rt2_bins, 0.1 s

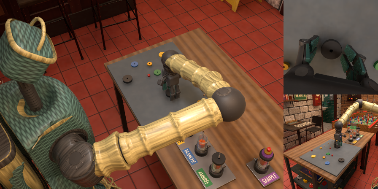R 677 4 878, 0 0 -100, 24 97 0, 71. Base. Camera -52 -791 2124, 37 54 -76, 77 -63 -7

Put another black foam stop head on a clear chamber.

0 128 129 128 128 128 128 158 128 128 128
